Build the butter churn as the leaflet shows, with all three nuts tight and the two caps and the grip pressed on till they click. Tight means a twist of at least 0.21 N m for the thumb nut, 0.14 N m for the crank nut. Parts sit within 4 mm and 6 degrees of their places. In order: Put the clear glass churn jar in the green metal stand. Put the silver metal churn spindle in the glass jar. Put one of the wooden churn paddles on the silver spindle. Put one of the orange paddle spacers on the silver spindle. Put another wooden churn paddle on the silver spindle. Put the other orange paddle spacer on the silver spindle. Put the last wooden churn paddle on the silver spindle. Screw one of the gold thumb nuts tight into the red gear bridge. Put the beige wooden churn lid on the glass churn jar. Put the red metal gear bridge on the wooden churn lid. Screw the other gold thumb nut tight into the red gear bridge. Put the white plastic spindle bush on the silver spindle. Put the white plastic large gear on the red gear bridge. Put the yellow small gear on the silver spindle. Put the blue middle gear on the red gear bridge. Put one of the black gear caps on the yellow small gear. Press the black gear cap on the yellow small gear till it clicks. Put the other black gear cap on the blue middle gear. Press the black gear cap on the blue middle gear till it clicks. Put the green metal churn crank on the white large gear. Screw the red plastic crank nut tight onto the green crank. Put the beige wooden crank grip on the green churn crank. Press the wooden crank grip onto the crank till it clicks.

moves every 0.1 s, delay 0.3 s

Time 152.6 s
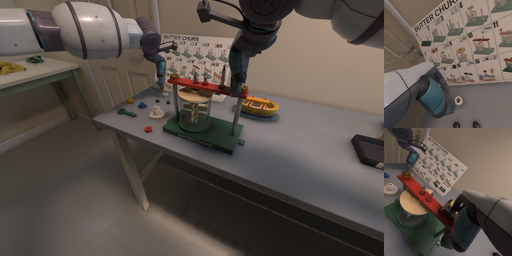C537 R532545347501600500522500598015t524533633i526583635m509555592e622496258 L466573436500600499505499400023t522472653i522412655m509446593e383508329

R482500523i500498500e483500521
R459501516e472494529
R462500496t503501500e481492517
R483501483t507505498e496492500
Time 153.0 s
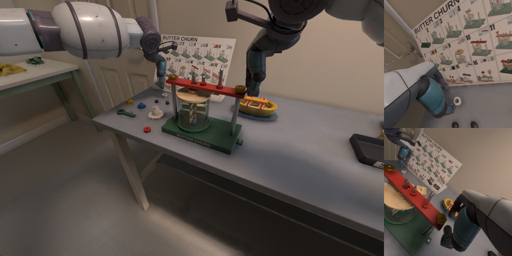C537 R542544351500600500522500597014t524533633i526583635m509555592e627499253 L466572436500600500505500400023t522472653i522412655m509446593e382508330

R517501479t502502499e518500480
R541500485e528507471
R538500503e519509482
R518501517t499499500i500493497e502505500
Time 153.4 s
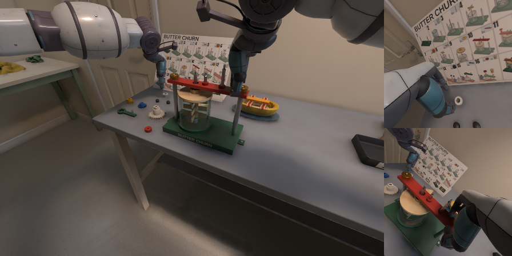C537 R532544347501600500522500598015t525533633i526583635m509555592e622496258 L466573436500600499505499400023t522472653i522412655m509446593e383508329

R483500523i500498499e484498519
R459500516e473493528
R461500496e482493517
R477503484t509504498e494495504
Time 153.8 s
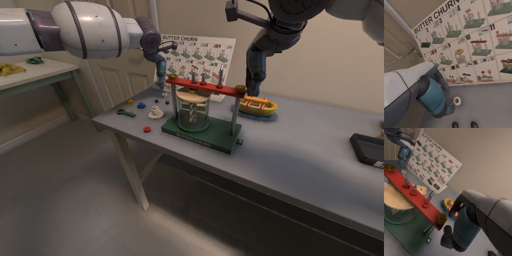C537 R543544351500600500522500597015t524533633i526583635m509555592e627499253 L466572436500600500505500400023t522472653i522412655m509446593e381508330

R494502485t503502499e502496496
R501499492t501501500
Rt499500500
hold
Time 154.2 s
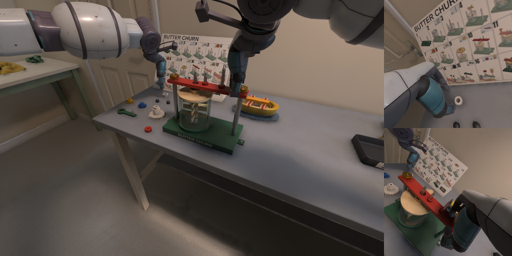C537 R531545348500600500522500598015t525533633i526583635m509555592e622496259 L466573436500600499505499400023t522472653i522412655m509446593e383508329

hold
hold
R523500495
R543500493
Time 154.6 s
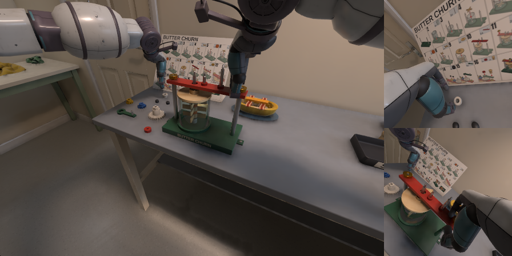C537 R531544347500600500522500597015t524533633i526583635m509555592e622496258 L466572436500600500505500400023t522472653i522412655m509446593e382508329

R542500505i499500500e520508480
R525501516i499493498e503504498
R487499520e483497519
R459500515e473493528
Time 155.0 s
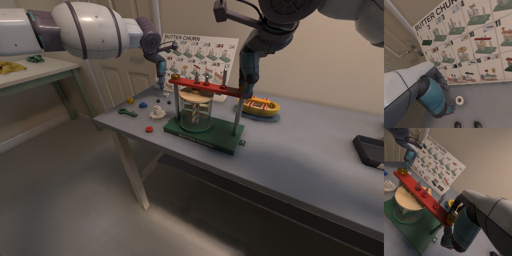C537 R541544346501600500521500598018t524533633i526588636m509555592e628498253 L466573436501600499505499400023t522472653i522412655m509446593e383508329

R460501497e482493517
R476502481t511503500i500501500e497495501
R511502479t510503499e515500483
R539499486t503501500e527505471
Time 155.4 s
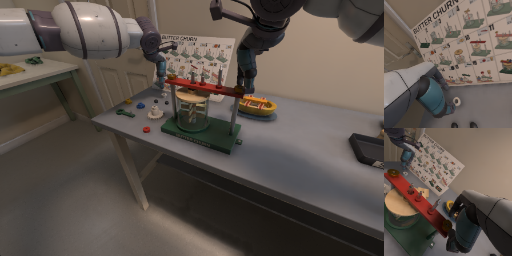C537 R535544352500600499522500598018t510530634i526583635m509555592e623498258 L466572436500600500505500400023t522472653i522412655m509446593e382508330

R541500504t501500500e519509482
R535500519i496498500e506506496
R511500522i495499500e489498512
R487499515e479493520
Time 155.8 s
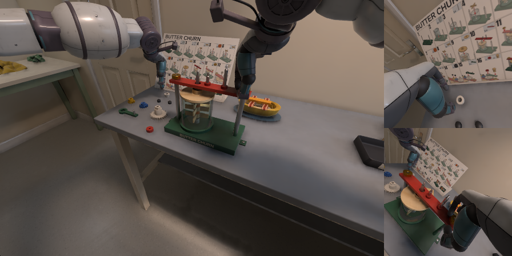C537 R537544346500600500518500598016t525534633i530585635m509555592e628497254 L467573436501600499505499400023t522472653i522412655m509446593e385508329

R474501499t496504498i499501500e485494514
R484501485t497504498i500501500e500496498
R514499479e518503481
R540498484t501500500e527508472
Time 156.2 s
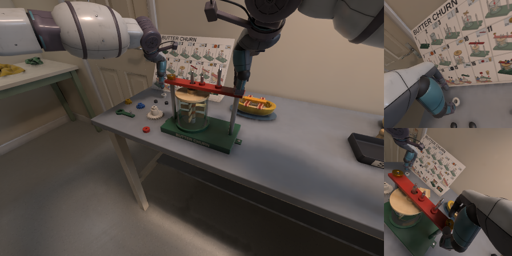C537 R533544352500600500522500598016t525531634i526582635m509555592e621497259 L466571436500600500505500400023t522472653i522412655m509446593e381508330

R540499503t501499500e518507482
R531500518i498493498e505504496
R490501521i499496499e484500519
R460501515e473496529
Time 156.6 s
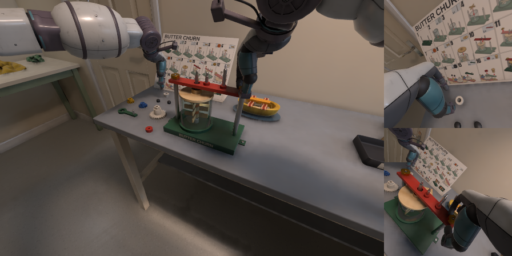C537 R540544346502600500521499598018t524534633i527590637m509555592e628497254 L466572436501600500505500400023t522472653i522412655m509446593e384508329

R459500497e481491517
R474501481t511502500
R506501478t513502500
R537500486t505501500
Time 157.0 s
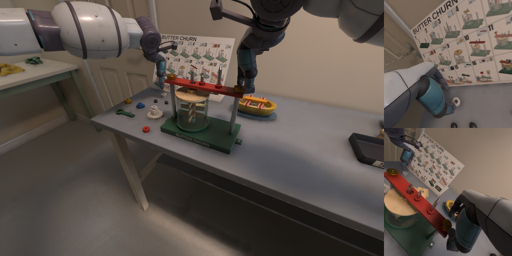C537 R536544353500600500522500598015t507533632i526583635m509555592e623498258 L466572436500600500505500400023t522472653i522412655m509446593e381508329

R541500504t502500500i499500500e519507481
R535500519i498499500e505504496
R510500521i497499500e489498512
R472501513i499499500e476495525
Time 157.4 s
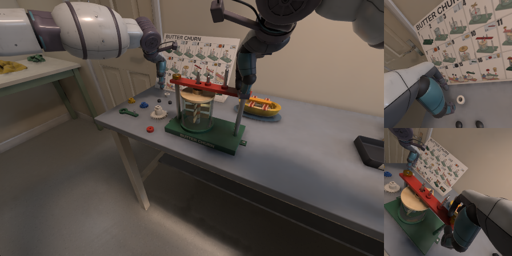C537 R537544346500600500519500598015t525534633i529584635m509555592e629498254 L467573436501600499505499400023t522472653i522412655m509446593e385508329

R462501498500501500500t500502499i499500500e481492517
R474501485t505503499
R502501487t503502499
R522500495
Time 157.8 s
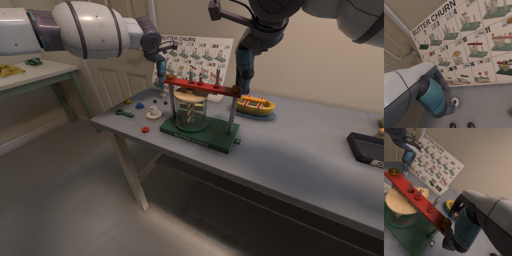C537 R534544352499600500522500598017t519531635i526583635m509555592e622498259 L466571436500600500505500400023t522472653i522412655m509446593e381508330

R522500502
R515501505t500499500
R513501504
hold
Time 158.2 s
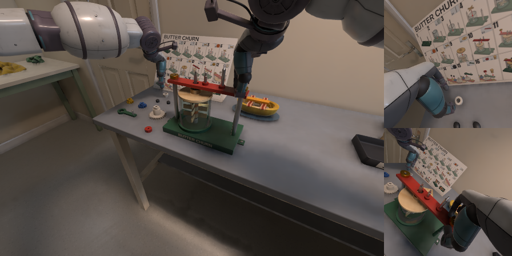C537 R534544348500600500521500598014t525534633i527582635m509555592e624497257 L466572436500600500505500400023t522472653i522412655m509446593e383508329

Ri498504502
Ri497505502
R512500500
Ri496506502
